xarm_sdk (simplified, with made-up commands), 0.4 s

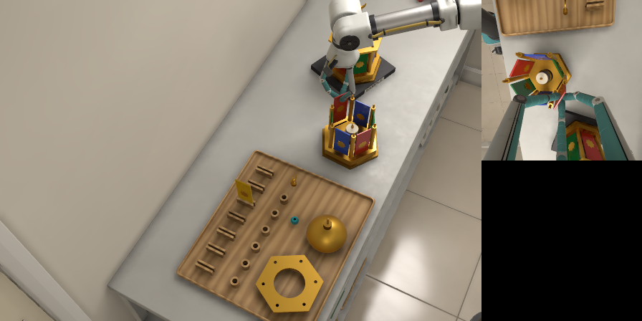R 531 -498 997, -3 4 -100, 77 -64 -5, 1, tips 0 -9 199, 5 3 199, -5 3 198. Base. Camera 268 535 2274, 28 -48 -83, -91 -40 -8
arm.set_servo_cartesian([531.1, -497.8, 997.4, -177.3, -0.4, 50.0])
arm.set_gripper_position(3)
arm.move_thumb(0.0, -9.2, 198.8)
arm.move_index(4.6, 2.9, 198.9)
arm.move_middle(-4.9, 2.7, 198.5)
base.move(0.0, 0.0, 0.0)

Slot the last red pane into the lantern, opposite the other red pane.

arm.set_servo_cartesian([526.5, -493.9, 991.4, -177.1, -0.5, 50.1])
arm.set_gripper_position(0)
arm.move_thumb(0.0, 2.5, 194.8)
arm.move_index(-2.4, -5.2, 194.9)
arm.move_middle(4.1, -8.3, 193.5)
